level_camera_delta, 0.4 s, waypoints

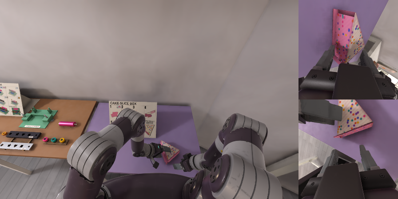R 177 797 231, -42 88 21, 83 27 49, 60. L 94 818 304, 70 69 17, 67 -72 17, 71. Base. Camera 886, 0 73 69, 100 0 0

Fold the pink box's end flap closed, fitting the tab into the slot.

R508475490500500500499 L473458494500500500500 B500500500
